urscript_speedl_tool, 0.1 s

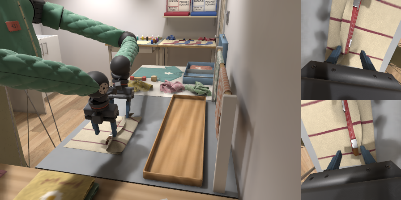R -172 449 788, 5 97 22, 98 0 -22, 58. L -137 449 937, -5 97 -23, -98 0 21, 59. Base. Camera 494, 0 38 93, 100 1 0

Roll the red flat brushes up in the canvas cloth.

speedl(in_tool([0.003, -0.011, -0.001, 0.00, 0.00, 0.00]), a=5) # right
rq_move(120) # right
speedl(in_tool([0.001, 0.010, 0.003, 0.00, 0.00, 0.00]), a=5) # left
rq_move(118) # left
set_base([0.000, 0.000, 0.00])
